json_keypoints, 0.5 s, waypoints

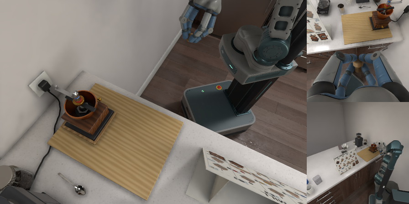R 469 140 1207, 46 38 -80, 1 -91 -42, 21, tips 0 -16 157, 17 0 157, 0 24 157, -24 0 157. Base. Camera 737 648 1699, -13 -48 -87, -97 24 1
{"arm": {"points": [414.0, 94.6, 1303.7, 469.2, 158.4, 1215.9, 469.4, 120.9, 1198.5], "thumb": [0.0, -16.0, 157.1], "index": [16.7, 0.0, 157.0], "middle": [0.0, 24.4, 157.1], "ring": [-23.6, 0.0, 156.9]}, "base": [0.0, 0.0, 0.000]}

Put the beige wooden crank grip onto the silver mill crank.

{"arm": {"points": [415.5, 94.0, 1303.8, 470.1, 151.4, 1212.6, 470.2, 127.5, 1201.5], "thumb": [-1.0, -10.1, 154.2], "index": [8.2, 2.0, 153.0], "middle": [-3.0, 9.3, 150.1], "ring": [-9.1, 2.0, 149.9]}, "base": [127.7, -2.0, -0.033]}
